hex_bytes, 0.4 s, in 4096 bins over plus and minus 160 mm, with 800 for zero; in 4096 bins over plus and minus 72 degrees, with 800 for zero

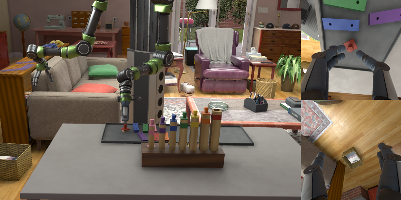R -730 608 2235, 0 100 0, -53 0 -85, 126, tips 0 -75 146, 12 74 147, -12 74 147. L -116 648 1660, 0 100 1, 8 1 -100, 26, tips 0 22 145, 12 -21 147, -12 -21 147. Base. Camera 722, 1 31 95, 100 -3 0

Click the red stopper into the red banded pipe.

8008008008008008000008008008008008008008008008007FA809904800800800CC0800800800800800800800800800800800800
